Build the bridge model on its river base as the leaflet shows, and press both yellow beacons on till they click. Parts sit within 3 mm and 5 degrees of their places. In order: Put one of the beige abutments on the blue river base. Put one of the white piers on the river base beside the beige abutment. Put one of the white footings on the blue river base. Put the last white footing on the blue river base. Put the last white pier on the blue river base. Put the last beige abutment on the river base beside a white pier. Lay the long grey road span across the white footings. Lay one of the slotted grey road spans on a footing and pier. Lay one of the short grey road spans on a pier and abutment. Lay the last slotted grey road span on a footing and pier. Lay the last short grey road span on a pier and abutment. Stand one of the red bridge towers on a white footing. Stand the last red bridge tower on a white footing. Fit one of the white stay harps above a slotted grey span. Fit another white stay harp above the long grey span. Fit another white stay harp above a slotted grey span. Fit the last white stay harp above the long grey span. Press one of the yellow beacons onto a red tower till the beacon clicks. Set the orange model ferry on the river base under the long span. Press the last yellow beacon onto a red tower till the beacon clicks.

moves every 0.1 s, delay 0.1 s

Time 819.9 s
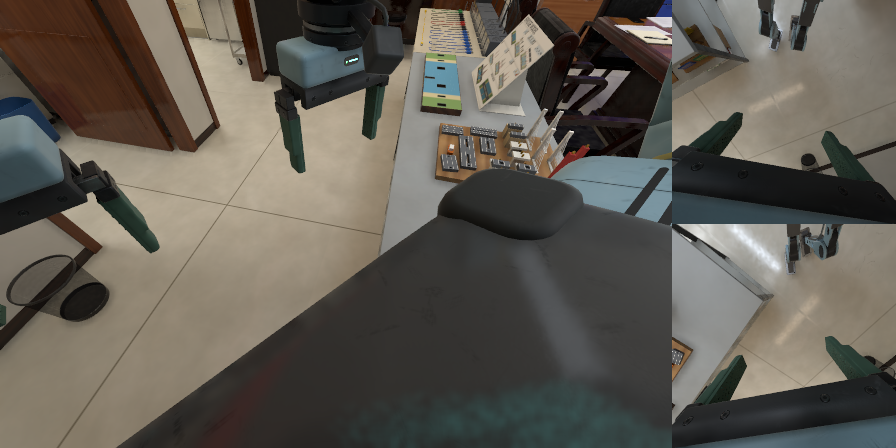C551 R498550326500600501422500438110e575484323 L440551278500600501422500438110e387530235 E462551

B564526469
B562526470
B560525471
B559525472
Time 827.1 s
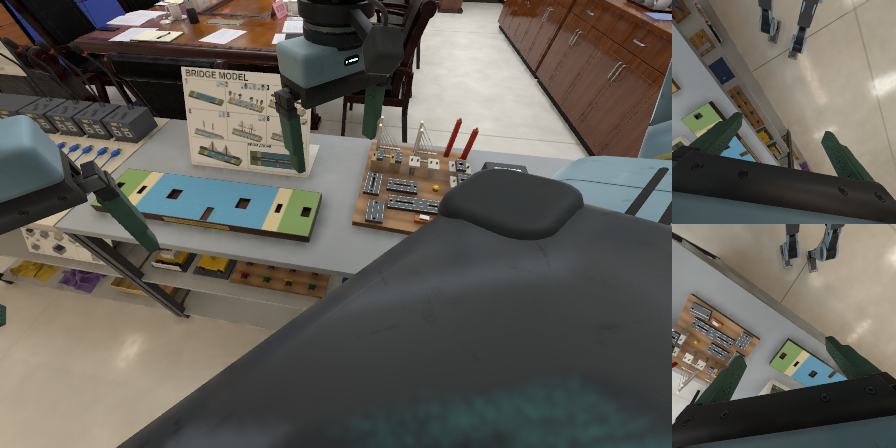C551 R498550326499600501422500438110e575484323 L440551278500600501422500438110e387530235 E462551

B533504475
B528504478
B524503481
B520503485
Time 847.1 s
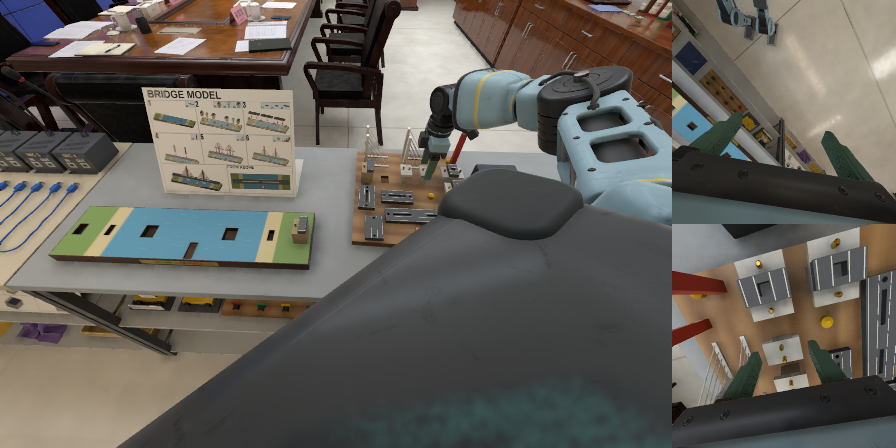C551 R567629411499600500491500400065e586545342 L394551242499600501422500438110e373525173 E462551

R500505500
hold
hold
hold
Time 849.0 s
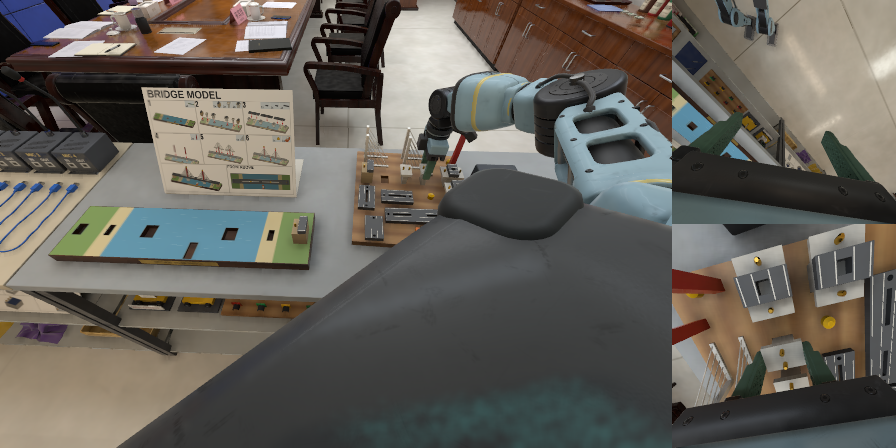C551 R567628411499600500491500400049e585546342 L394551242499600501422500438110e373525173 E462551

R492468496
R484462492e511480495
R470463485
R456470478
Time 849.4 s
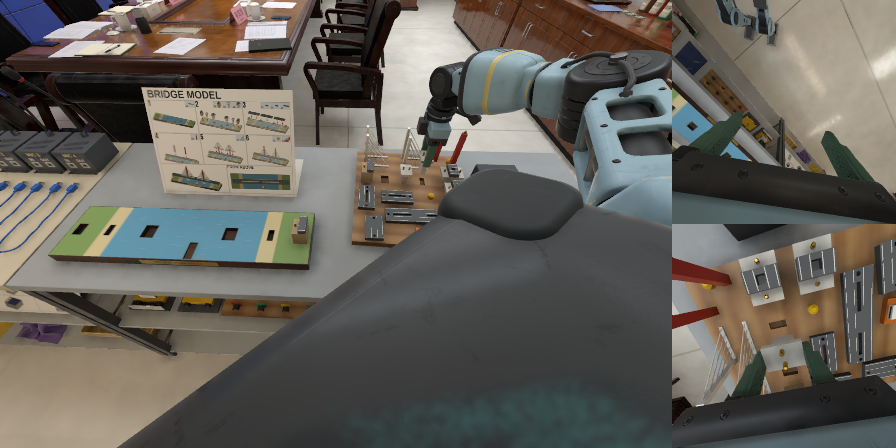C551 R562614408499600501491501400049e590539340 L395551242499600501422500438110e373525173 E462551

R448479474500499500500
R444488473500499500500
R443494472e484491507
R442495472e478490509
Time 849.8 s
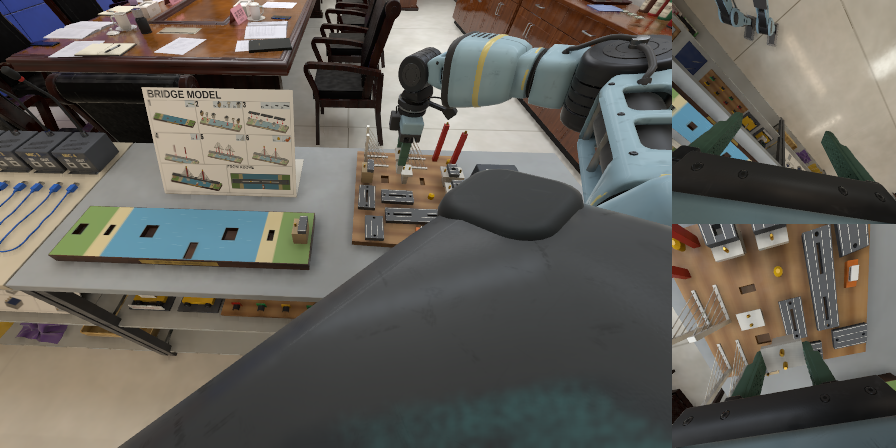C551 R539606397499600501492501400049e590535340 L395551242499600501422500438110e373525173 E462551

R442495472500499500500e474492510
R443498471e471493510
R443498471500499501500
R443498472
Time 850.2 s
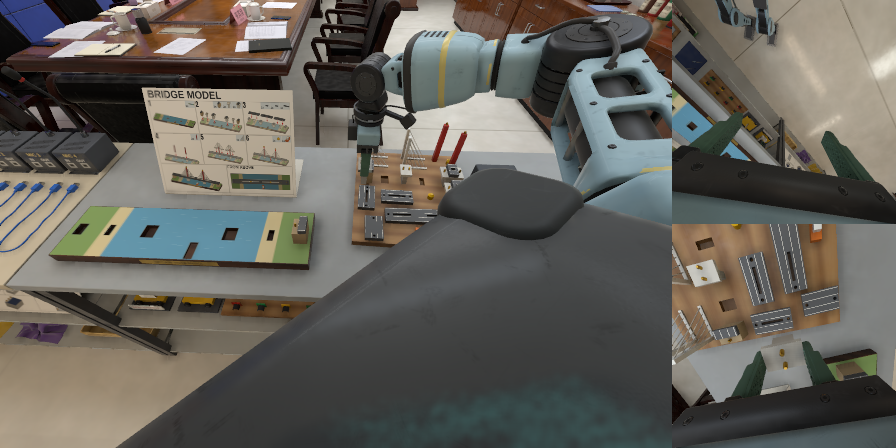C551 R513604384499600501493501400049e579531344 L394551242499600501422500438110e373525173 E462551

R443500472
R442501472500499500500e456495506
R442502472e453495504
R443504472500499501500e452500502
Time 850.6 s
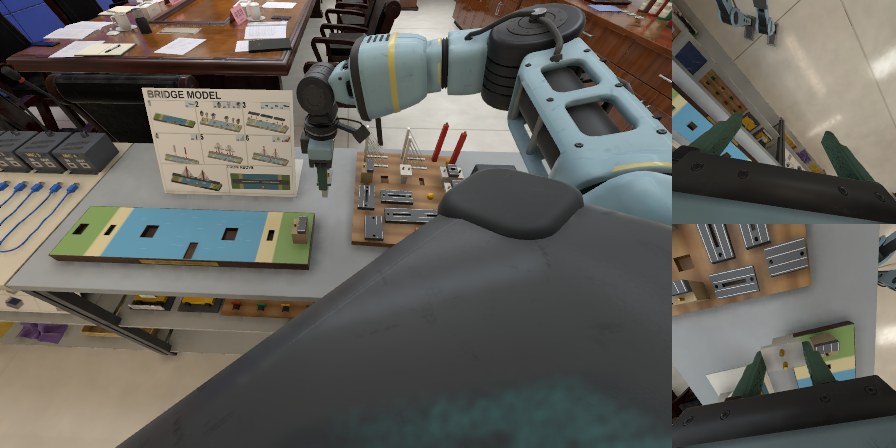C551 R487604372499600501494501400049e561530348 L394551242499600501422500438110e373525173 E462551

R445512472e451505499
R447518475e450509496
R456526478e456514494
R466529483501499501500
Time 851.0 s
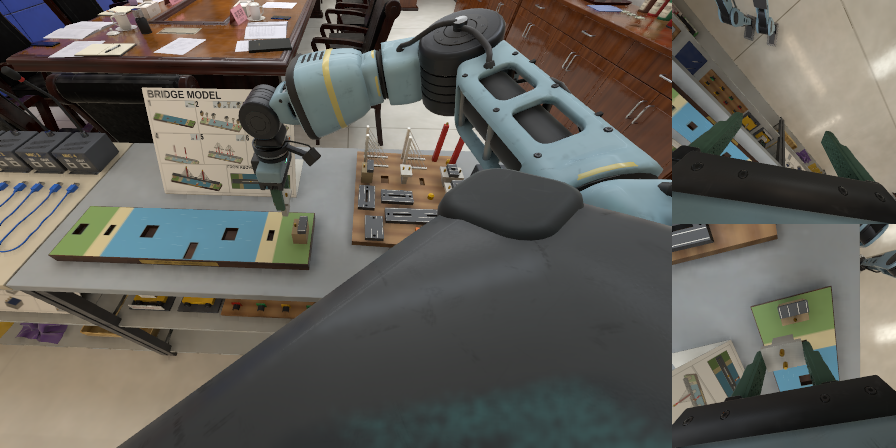C551 R463611360499600501495500400049e539531347 L395551242499600501422500438110e373525173 E462551

R477525490501499501500
R487520494
R493514496
R496510497
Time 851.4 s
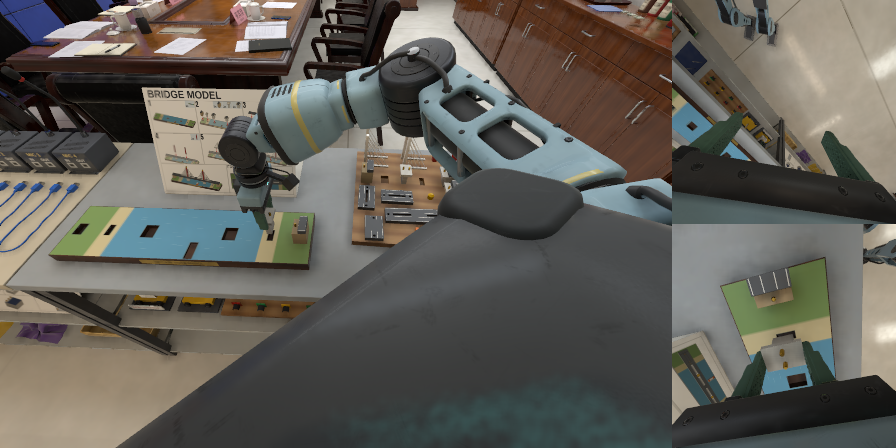C551 R454621355498600501495501400049e527538344 L394551242499600501422500438110e373525173 E462551

R498505500
hold
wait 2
R500501500
R500502500499500500500
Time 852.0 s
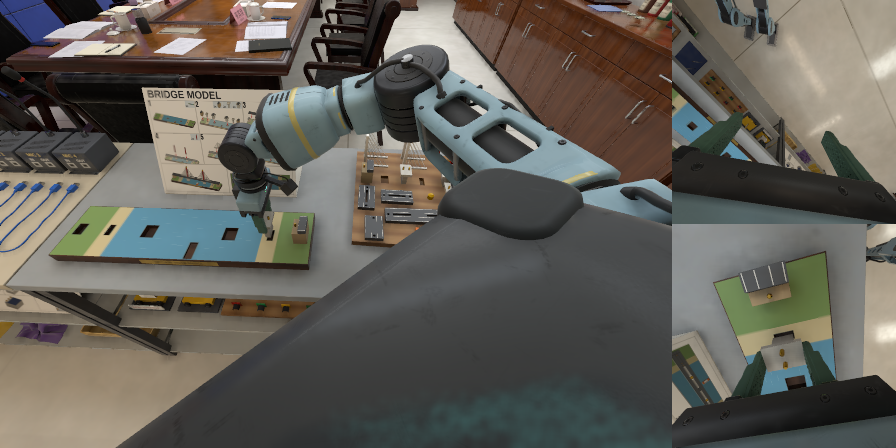C551 R454623355498600501495501400049e526540344 L394551242499600501422500438110e373525173 E462551

R500504499498500500500
R500504500
R500505500
R500505500
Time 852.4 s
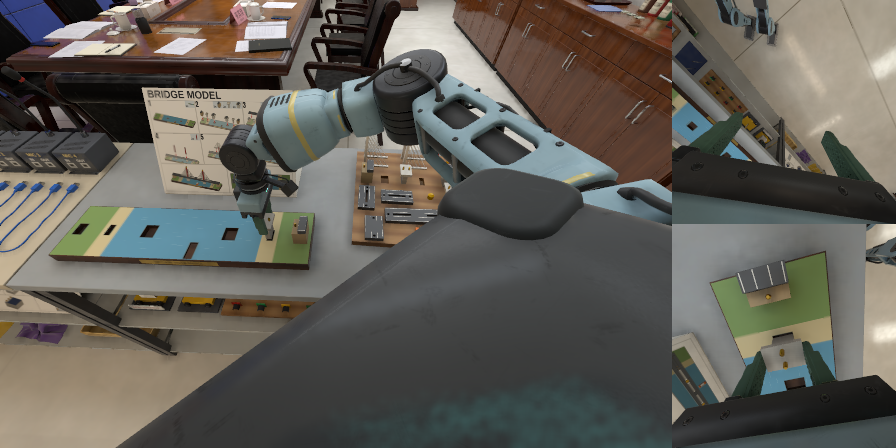C551 R454625355498600499495499400049e525542344 L394551242499600501422500438110e373525173 E462551

R500505500
R500505500
R500505500
R500505500
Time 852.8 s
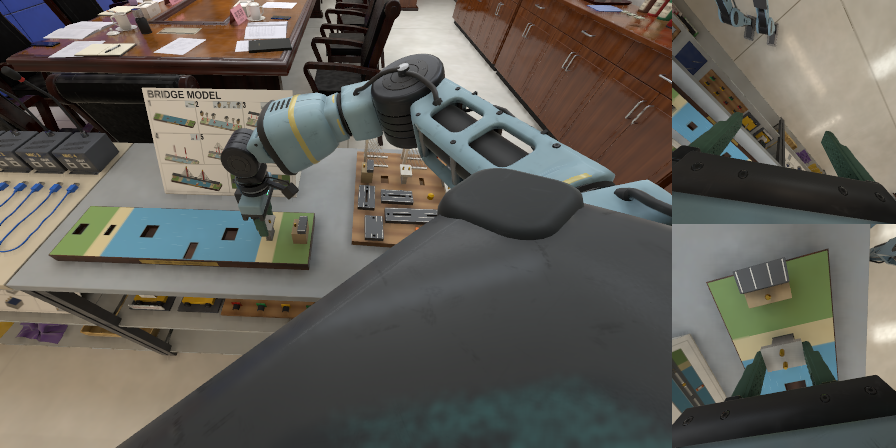C551 R454627355498600499495499400049e525543344 L394551242499600501422500438110e373525173 E462551

R500505500
R499505500
R499503500
R500501500
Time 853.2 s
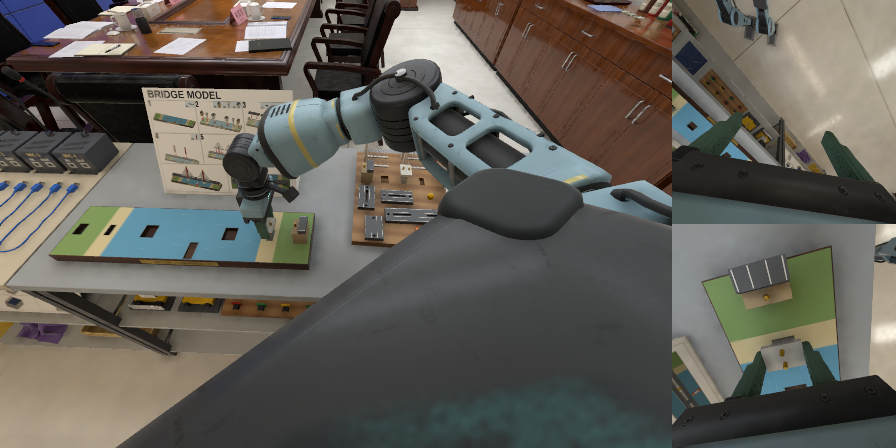C551 R454629355498600500495499400049e524545343 L394551242499600501422500438110e373525173 E462551

R500501500
hold
hold
R500501500500500500515
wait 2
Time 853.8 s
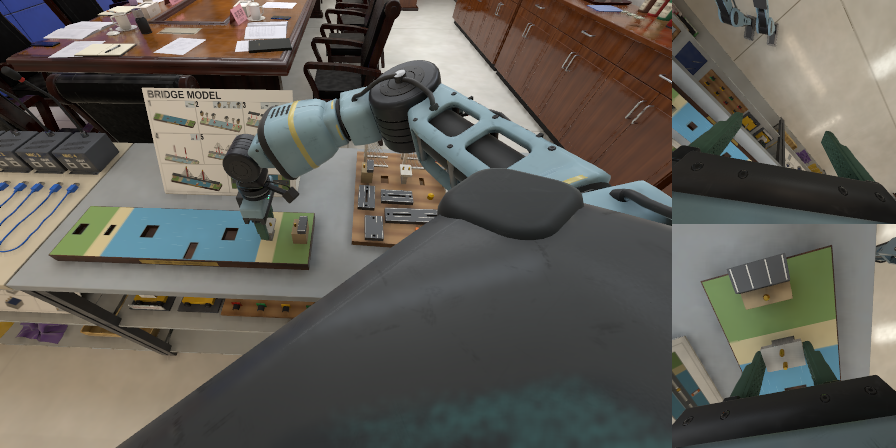C551 R454629355498600499496499400059e524545343 L394551242499600501422500438110e373525173 E462551

hold
R500497500
R500493500e499493500
R501488500
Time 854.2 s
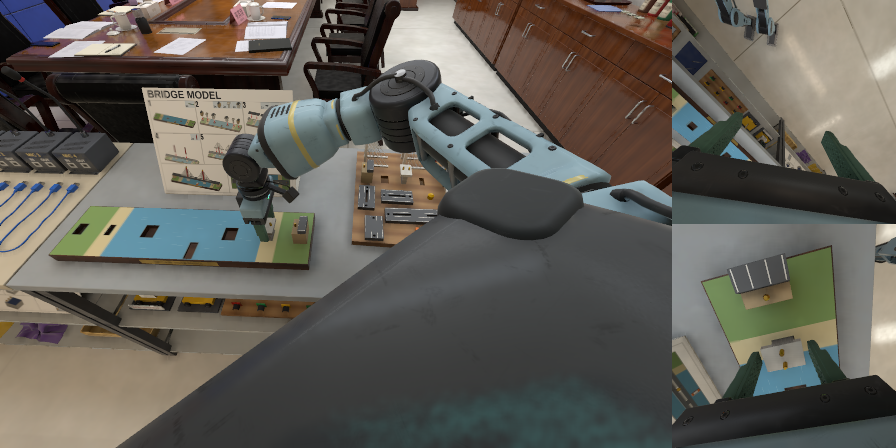C551 R454629355498600499495499400064e525545343 L394551242499600501422500438110e373525173 E462551

R501484500
R506480501
R511475504
R524476507
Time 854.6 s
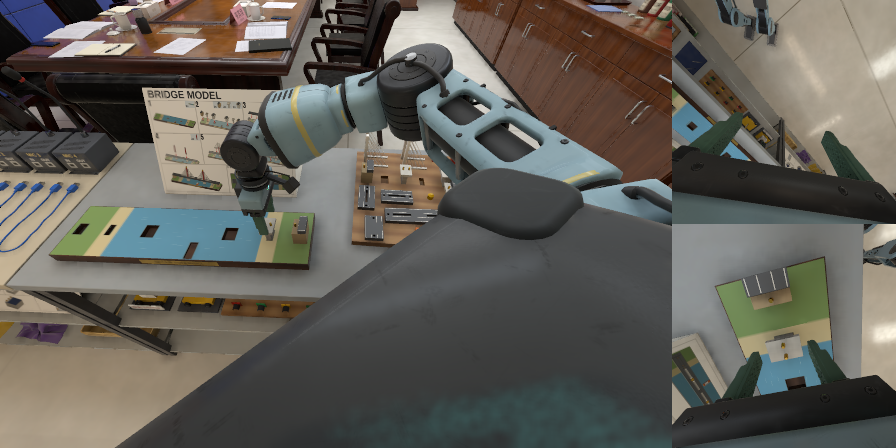C551 R455621355498600500496500400064e527540344 L394551242499600501422500438110e373525173 E462551

R542482511e540484509
R554488514500501499500e550486508
R558492515e554492505
R559495516e555496501
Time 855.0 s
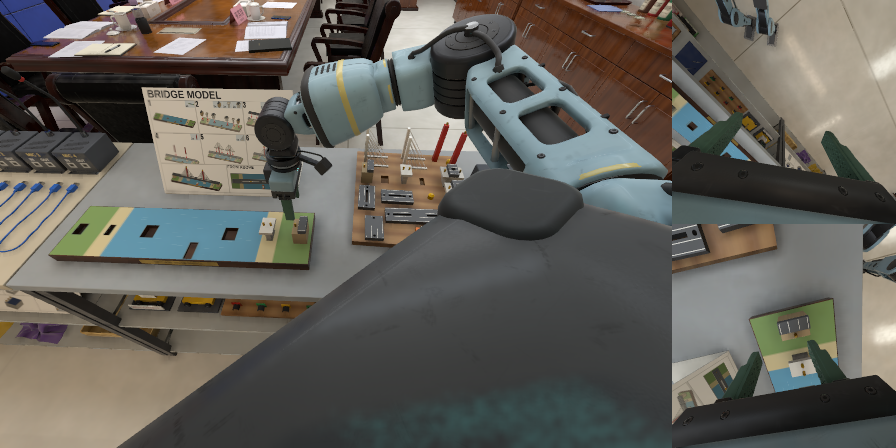C551 R474613360498600500495500400064e544533348 L395551242499600501422500438110e373525173 E462551

R559496516e554497497
R559498515e554500493
R558498515500501500500e551502490
R558498516e548502487
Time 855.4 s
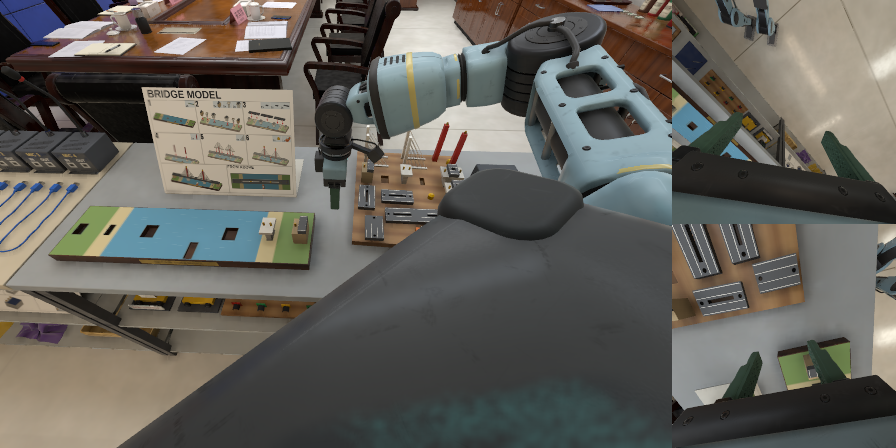C551 R501612367498600500495500400064e568532347 L395551242499600501422500438110e373525173 E462551

R559499516
R558500516500501499500
R559501515
R559501516
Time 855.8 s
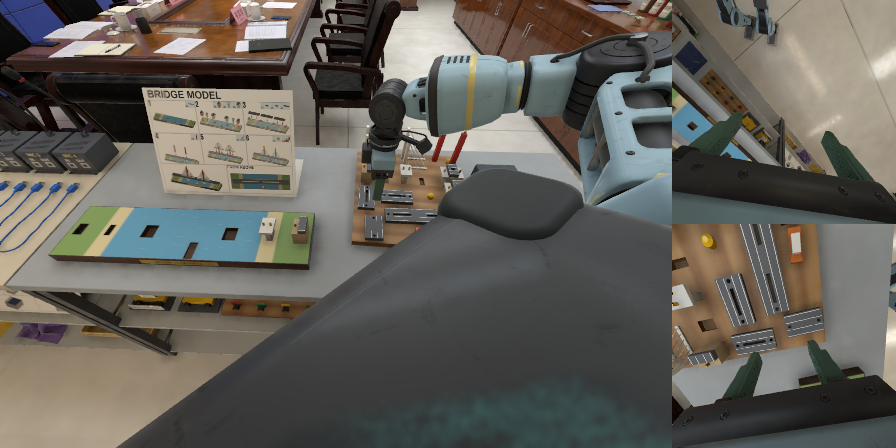C551 R527612375499600500493500400064e590534340 L394551242499600501422500438110e373525173 E462551

R558502516
R558503516500501500500
R558503516
R558504516
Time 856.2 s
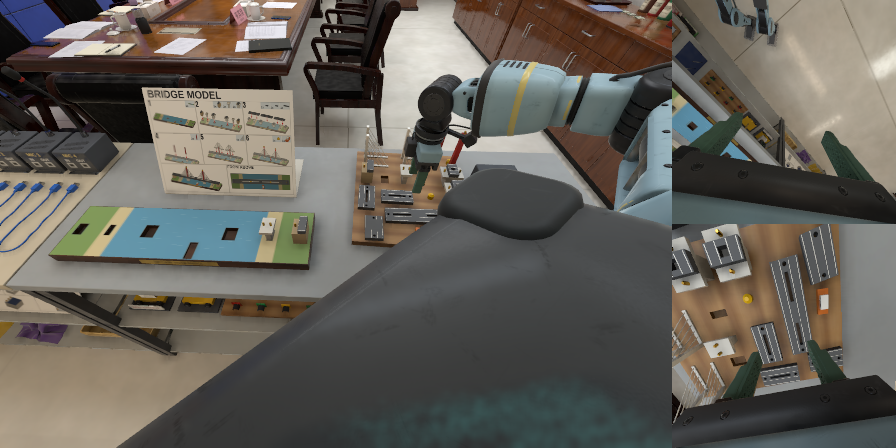C551 R553613382498600500492500400064e605539330 L394551242499600501422500438110e373525173 E462551

R558505516500501499500
R553507514
R543509511
R531510508
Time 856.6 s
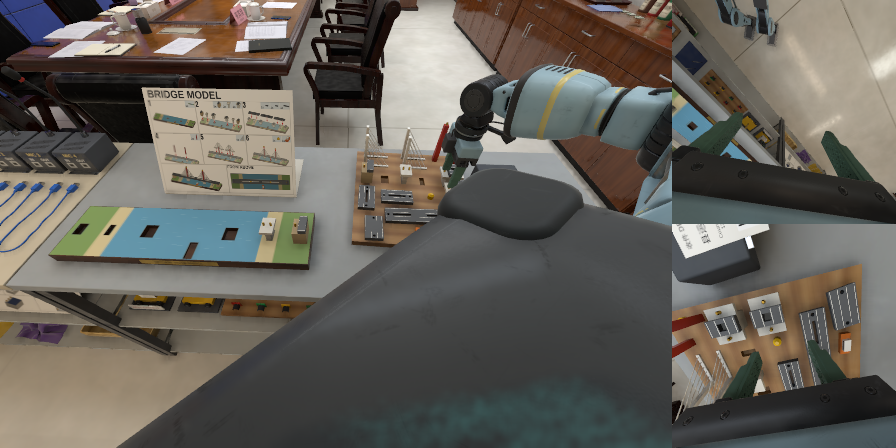C551 R577615388499600500491500400064e613542323 L394551242499600501422500438110e373525173 E462551

R519510506
R511509504
R507507502
R504504501
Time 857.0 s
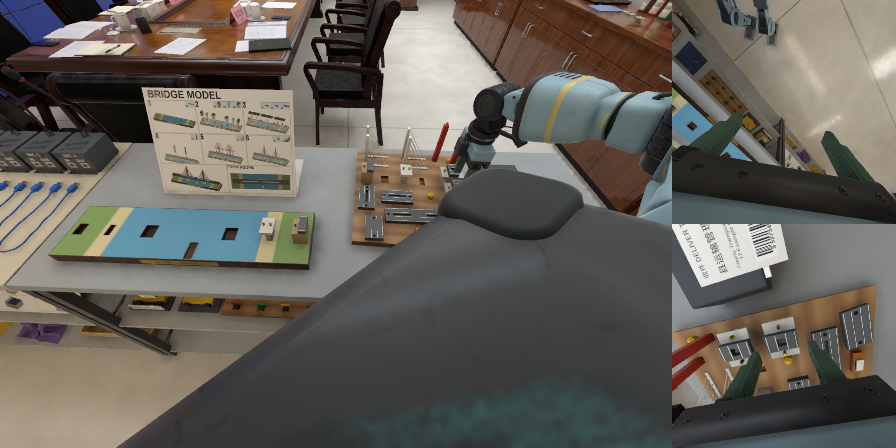C551 R585619391499600500491500400064e614543322 L394551242499600501422500438110e373525173 E462551

R502502500
hold
hold
R500504501500501500495
R501508502
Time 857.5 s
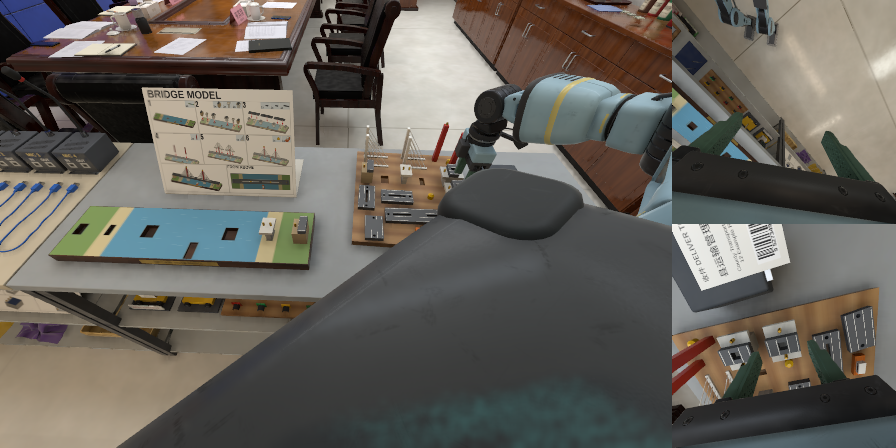C551 R586620391500600501491501400064e614543322 L394551242499600501422500438110e373525173 E462551

R501514501
R500518500
R500518500501500500500
R499514500
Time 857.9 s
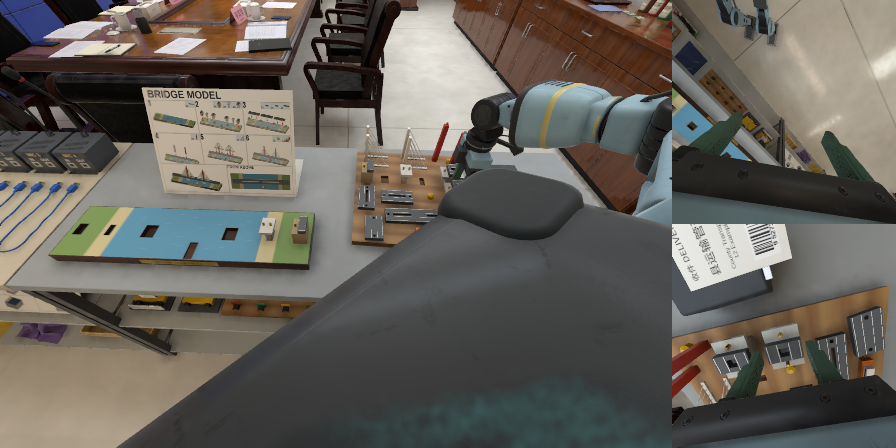C551 R586626391500600500491500400059e612543324 L394551242499600501422500438110e373525173 E462551

R499509499
R500505500
hold
hold
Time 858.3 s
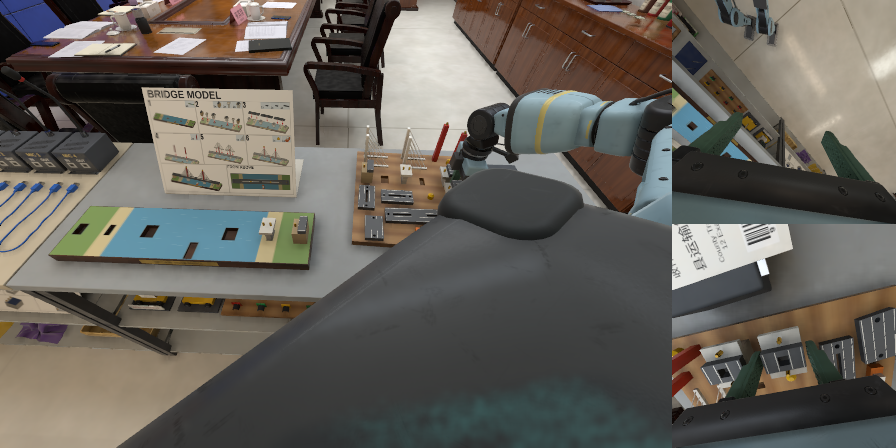C551 R586630391499600501491501400059e611544325 L394551242499600501422500438110e373525173 E462551

hold
R500500500500500500460
R500500500500500500460
R500500500500500500460
R500500500500500500490
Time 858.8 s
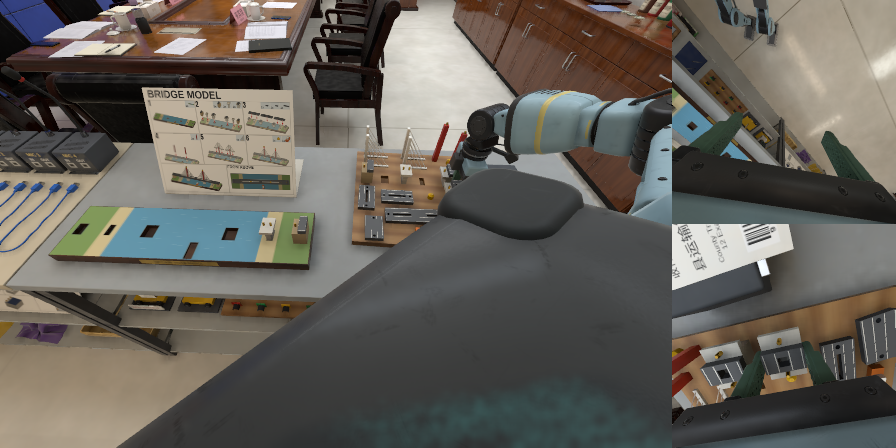C551 R586631391499600501491501400050e611544325 L394551242499600501422500438110e373525173 E462551

R500500500500500500490
R500500500500500500490
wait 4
R500496500
R500490500
R499484500
R497479499
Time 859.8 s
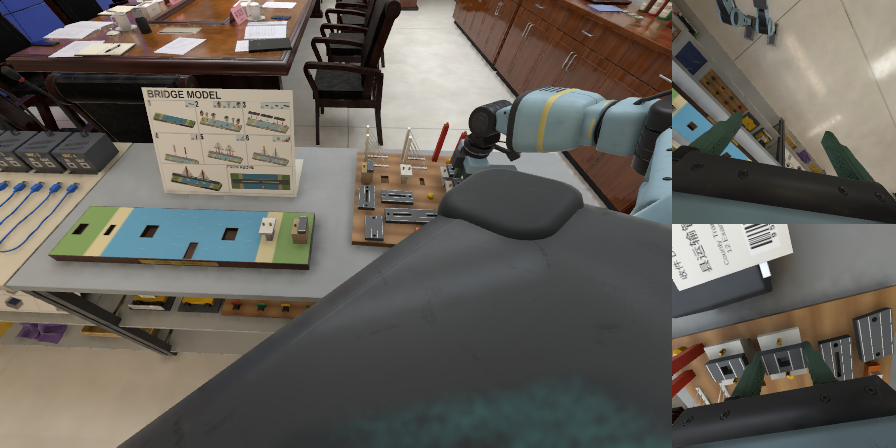C551 R586628391499600501491501400050e612543324 L394551242499600501422500438110e373525173 E462551

R492473499
R485470497
R468473494
R452479490
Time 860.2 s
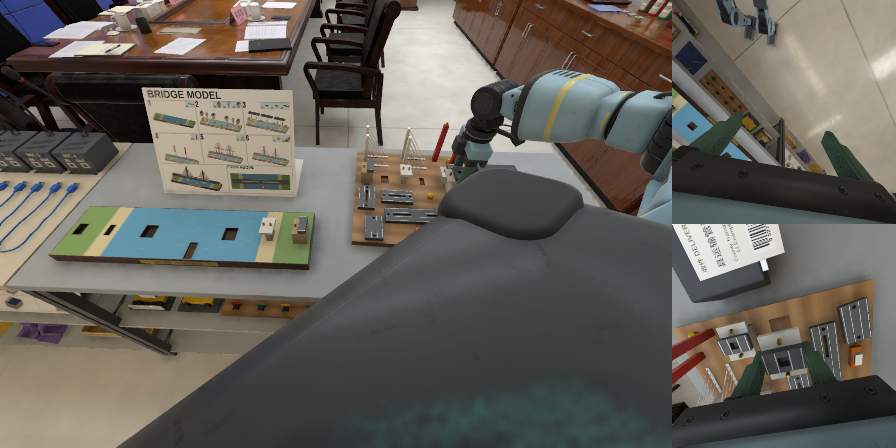C551 R581616390499600502490502400050e614543322 L394551242499600501422500438110e373525173 E462551

R443484488499499500500
R441489487
R440492487
R440492487500499500500e473491522
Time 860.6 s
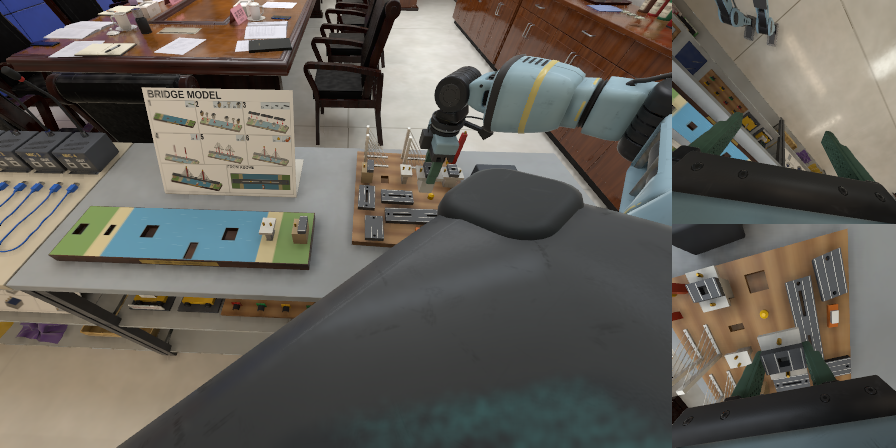C551 R556610385499600501491501400050e609541328 L394551242499600501422500438110e373525173 E462551

R439492487e470489522
R440492487e466489522
R440494486
R440493487500499501500
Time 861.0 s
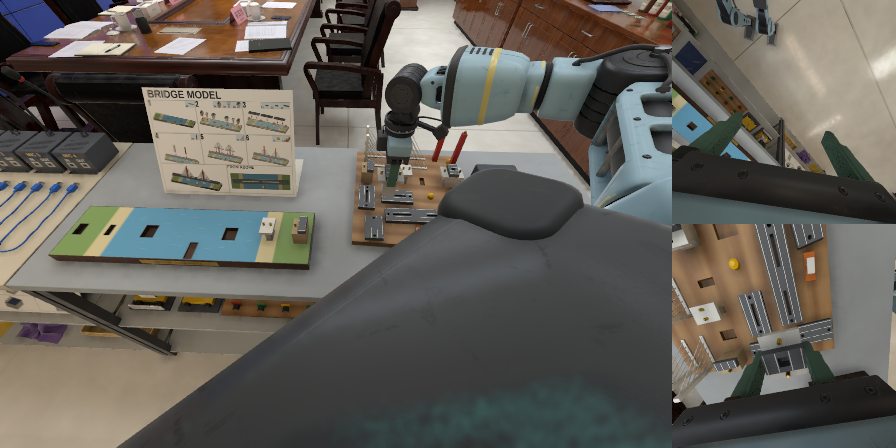C551 R529607379500600501492501400050e595537337 L394551242499600501422500438110e373525173 E462551

R440495487
R440495488
R440495487e449493514
R440496487500499500500e448492510
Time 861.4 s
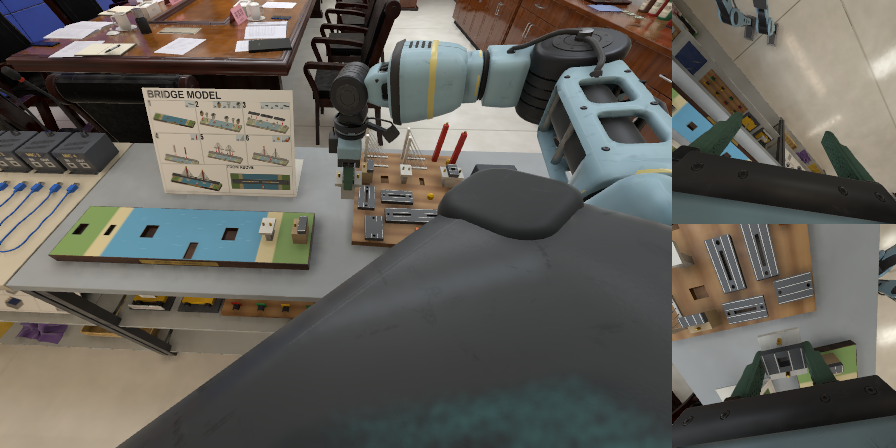C551 R502604373499600500493500400050e576535345 L394551242499600501422500438110e373525173 E462551

R439496488
R439498487
R440501487
R439502487500499501500e443503495
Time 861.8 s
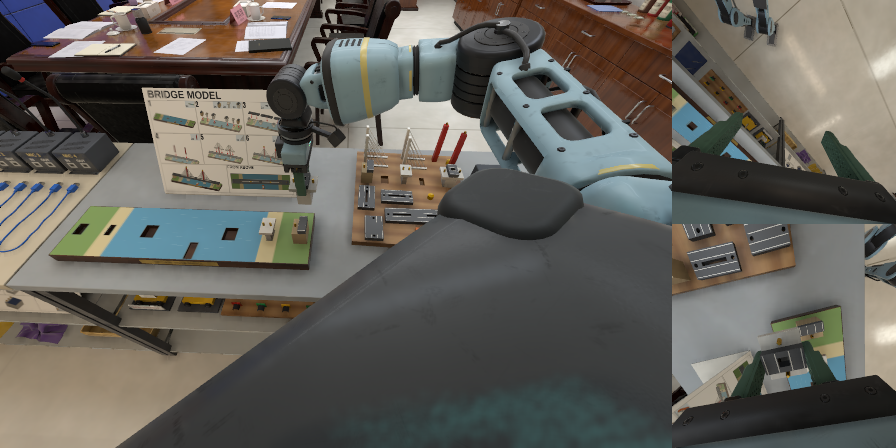C551 R475603367499600500494500400050e551533348 L394551242499600501422500438110e373525173 E462551

R439504487e441504490
R440506487e441508485
R441513487e441514480
R445520489e442519475
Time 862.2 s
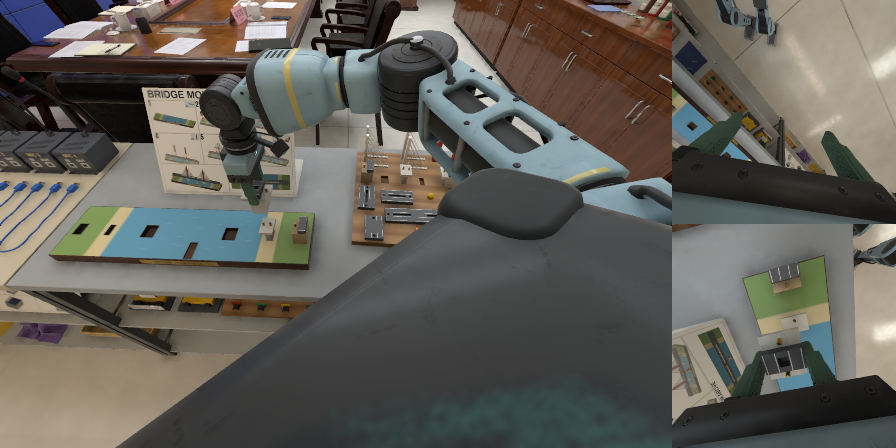C551 R448606361499600499495499400050e525536344 L394551242499600501422500438110e373525173 E462551

R455525491e450522473
R465524493501499501500
R477522496
R487518498
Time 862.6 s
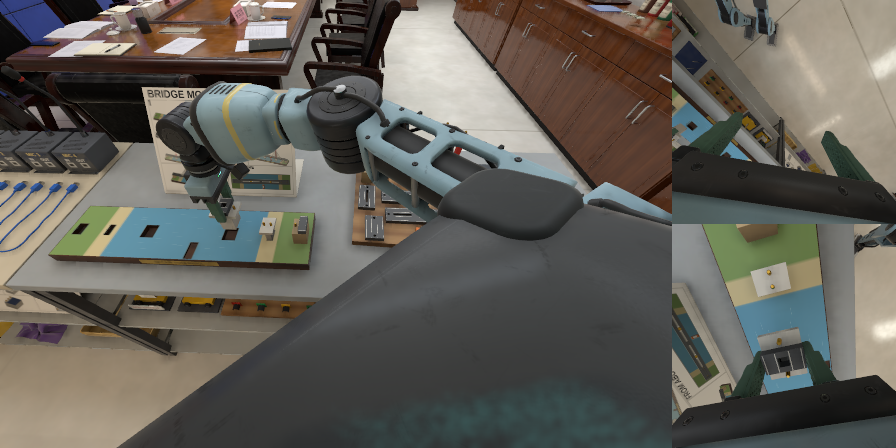C551 R430616356499600499495499400050e503545332 L395551242499600501422500438110e374525173 E462551

R493513500
R496509500
R498504500
hold
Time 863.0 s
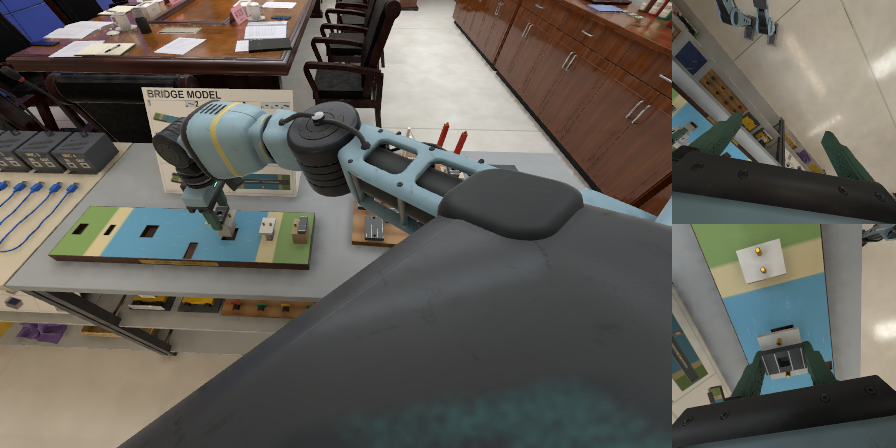C551 R427622356499600500495500400050e497550326 L395551242499600501422500438110e373525173 E462551

hold
R500500500
hold
R500501500
R500503499499500499500
R500504499
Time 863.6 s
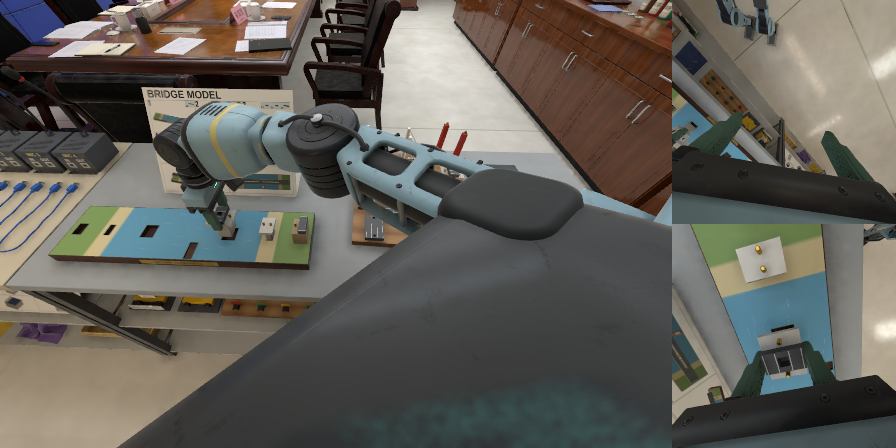C551 R427622356499600500495500400050e496551325 L395551242499600501422500438110e373525173 E462551

R500504500
R500504501
R500505500
R500505500
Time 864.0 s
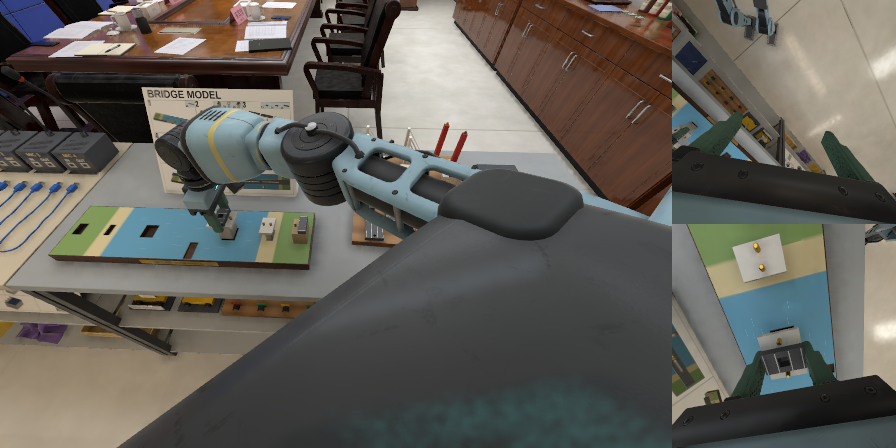C551 R427624356499600499495499400050e495553323 L395551242499600501422500438110e373525173 E462551

R500504500
R500504500
R499504500
R499504500
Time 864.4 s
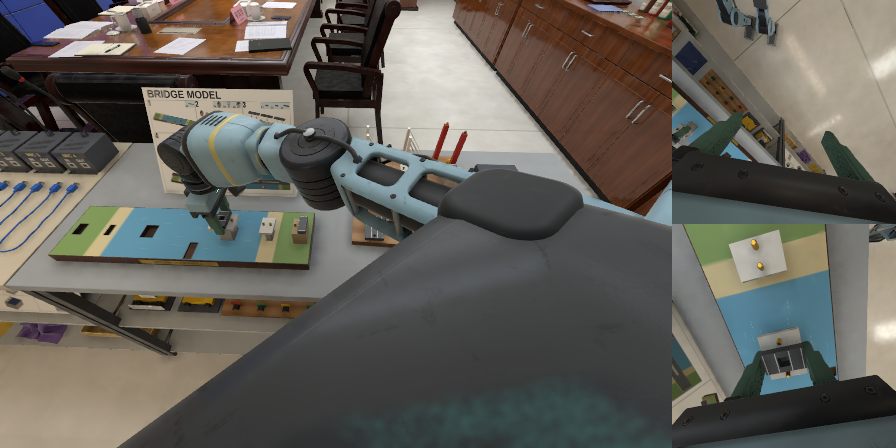C551 R427626356500600499495499400050e494554323 L395551242499600501422500438110e373525173 E462551

R499505499
R499505499
R499504500
R499502500500499500500
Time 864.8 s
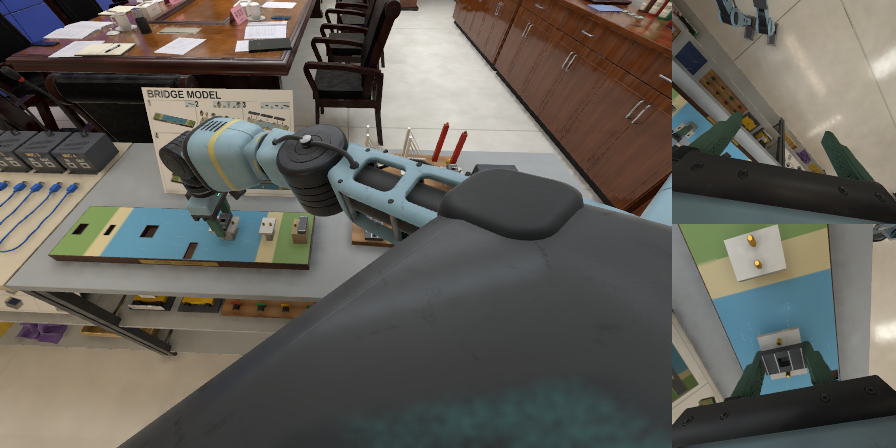C551 R427628356500600499495499400050e493556321 L395551242499600501422500438110e373525173 E462551

hold
hold
R500500500500500500500
hold
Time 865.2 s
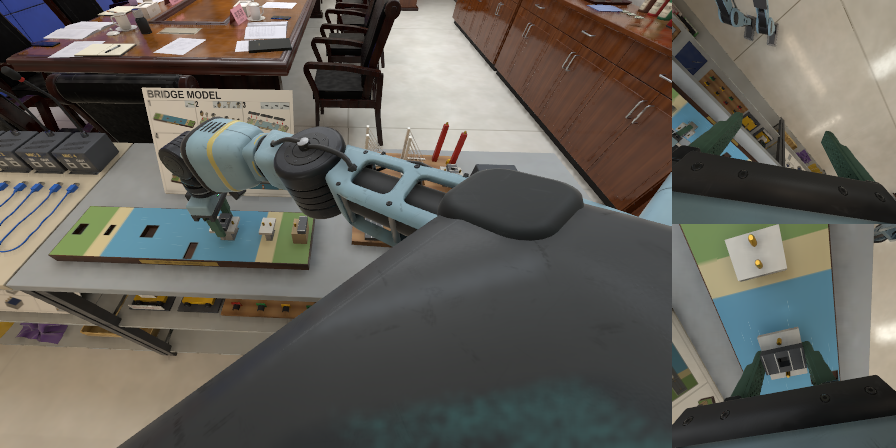C551 R427628356500600499496499400050e492556320 L395551242499600501422500438110e373525173 E462551

hold
hold
R499500500500500500514
hold
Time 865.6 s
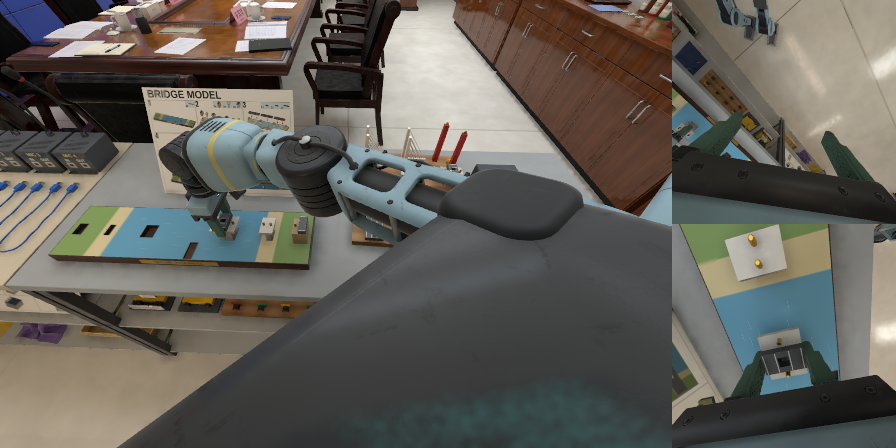C551 R427628356500600499496499400052e493556321 L395551242499600501422500438110e373525173 E462551

hold
hold
R501500501
R501497501
R500493500
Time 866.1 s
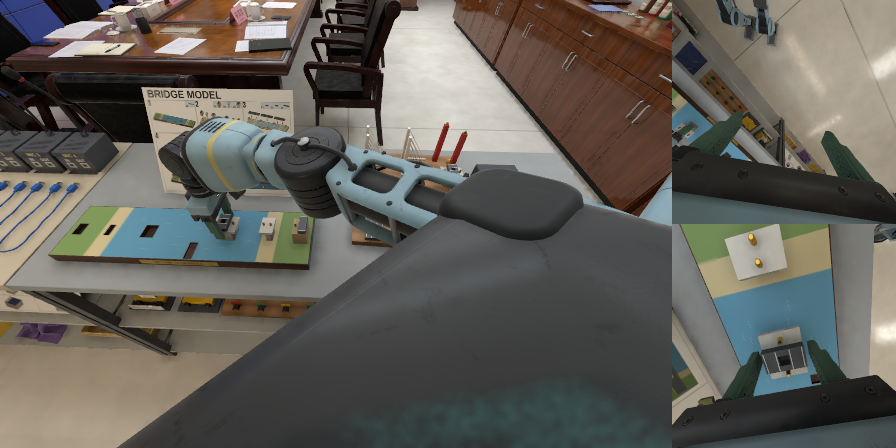C551 R427628356500600499496499400064e492556320 L395551242499600501422500438110e373525173 E462551

R500487500
R502482501
R507475503
R513471504
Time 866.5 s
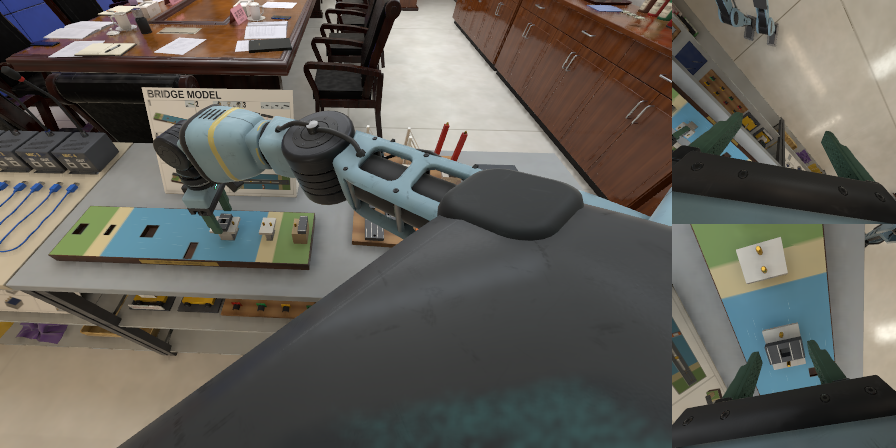C551 R427622356500600500496500400064e495552324 L395551242499600501422500438110e373525173 E462551

R527476509
R541484513e548480533
R552490517499501500500e555483532
R557494519e558488527
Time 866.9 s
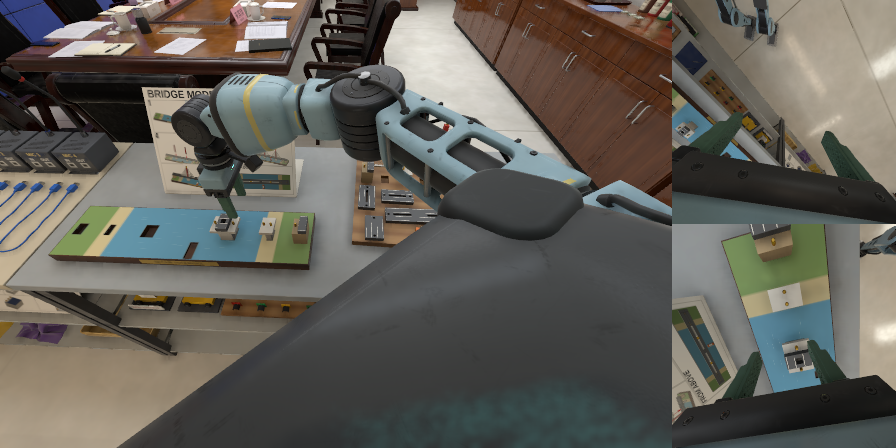C551 R441612361500600500496500400064e510543337 L395551242499600501422500438110e373525173 E462551

R560497520e559492522
R561498520500501500500e558493516
R561498519e557494511
R560499519e554496506
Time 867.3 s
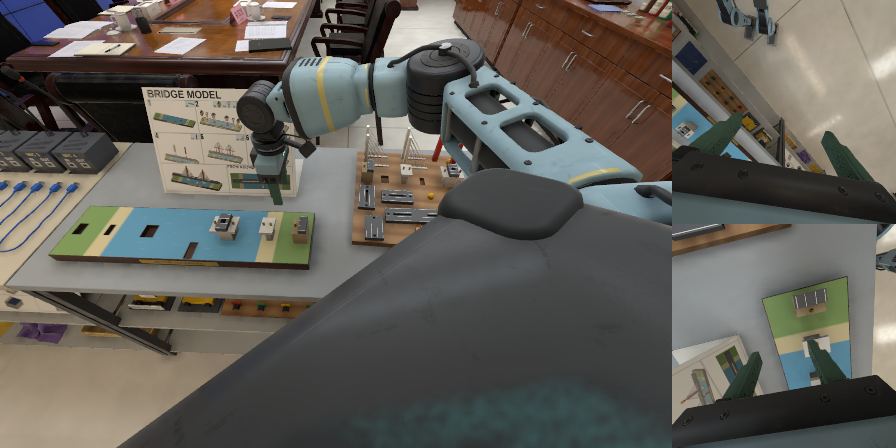C551 R467610369499600500494500400064e536539347 L394551242499600501422500438110e373525173 E462551

R560500520e552498502
R559498520e550499499
R560501519e549500496
R560501519500501500500e546500493
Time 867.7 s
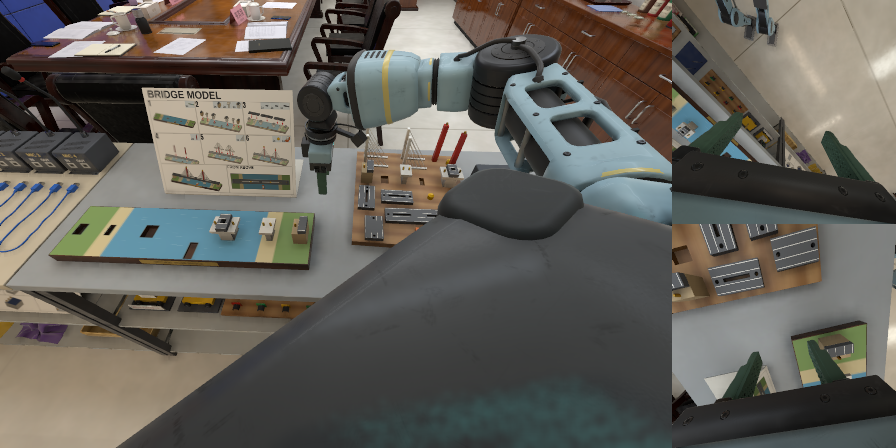C551 R494610378499600500494500400064e560537348 L395551242499600501422500438110e373525173 E462551

R560499520500501500500e544500490
R560500520
R560503519
R559502520500501500500
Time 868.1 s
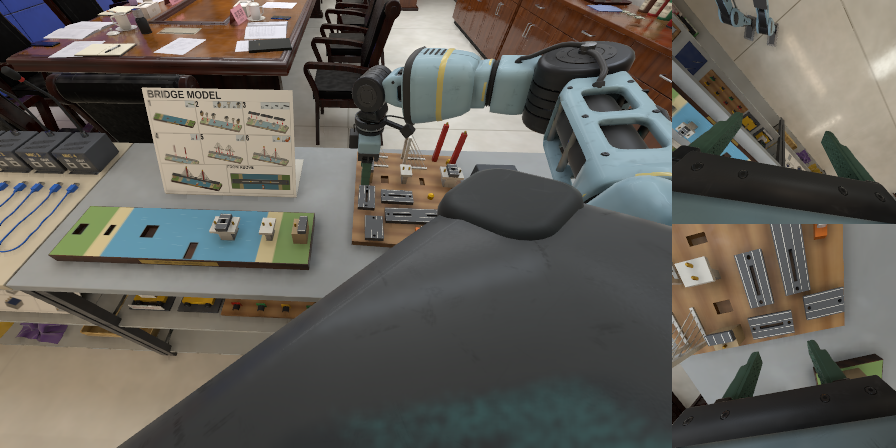C551 R520610387499600500493500400064e579538344 L395551242499600501422500438110e373525173 E462551

R559503520
R559503520
R559504519e521499488
R559504519
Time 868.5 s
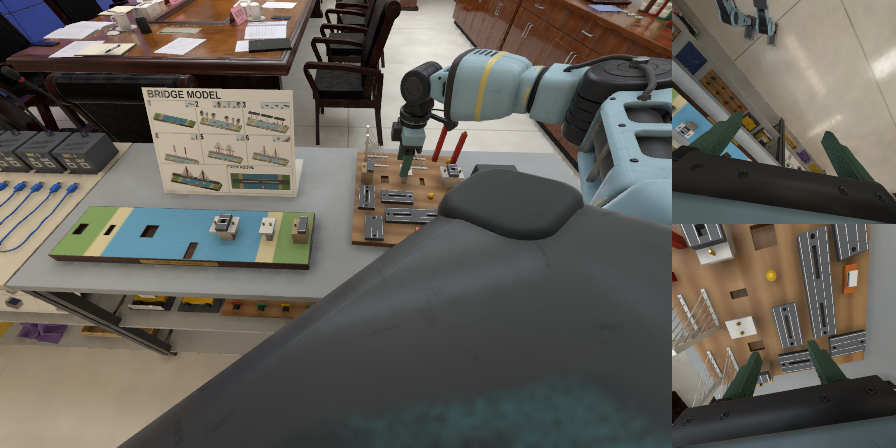C551 R547612396499600500493500400064e593540338 L395551242499600501422500438110e373525173 E462551

R559504520501501500500
R560506520
R555506519
R545508515
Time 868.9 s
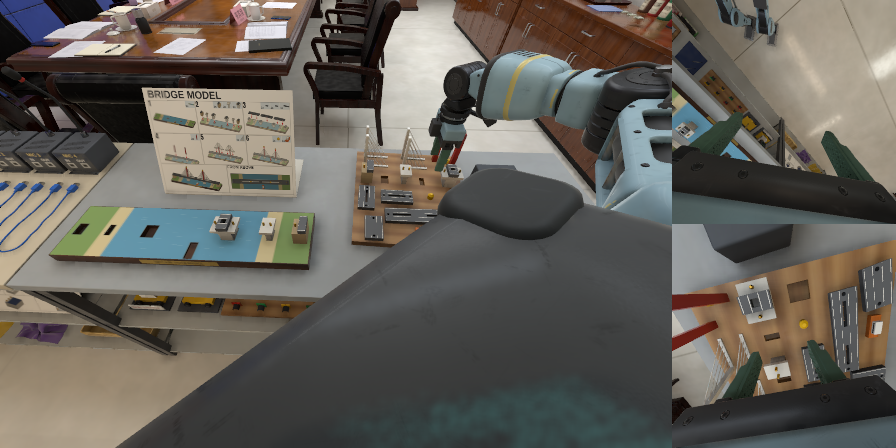C551 R573614405499600501492501400064e599541335 L394551242499600501422500438110e373525173 E462551

R533510511
R521510508500501499500
R512509505
R507508503
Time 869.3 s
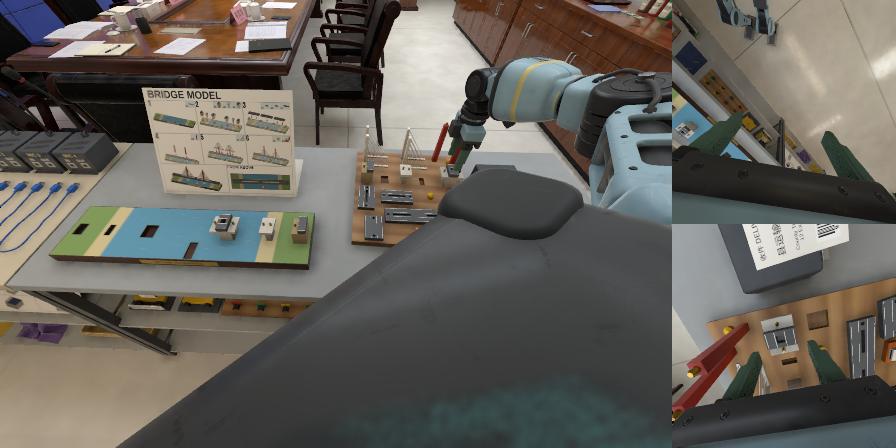C551 R586618409499600500491500400064e598544335 L394551242499600501422500438110e373525173 E462551

R505505501
R502502500
hold
hold
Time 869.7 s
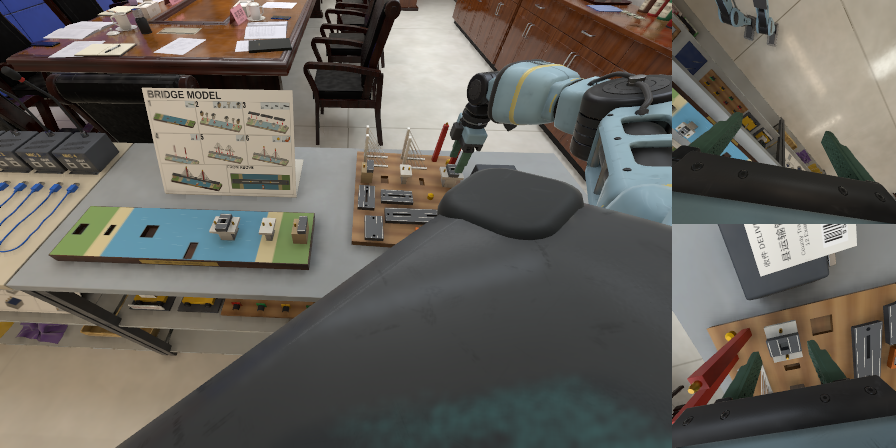C551 R588620410500600501491501400064e597545336 L394551242499600501422500438110e373525173 E462551

R499503500
R499508500501500501500
R499514500
R500518500500500500500
R500518500
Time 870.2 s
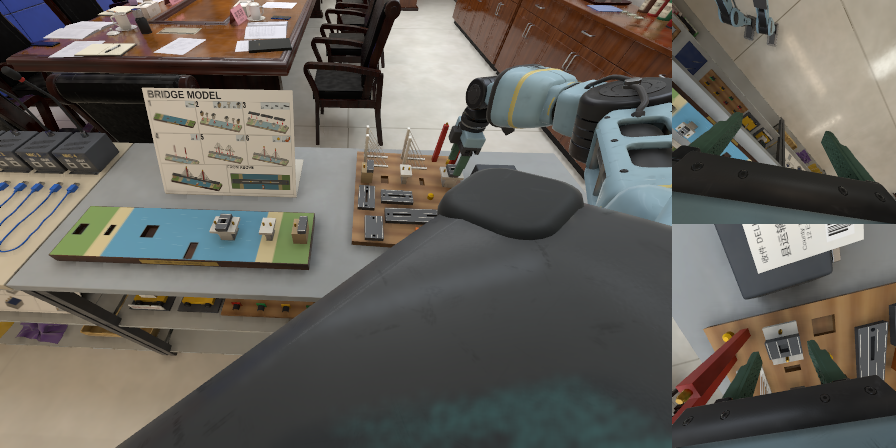C551 R587624410499600501491501400064e597546336 L394551242499600501422500438110e373525173 E462551

R500515500
R500509500
R500505500
hold
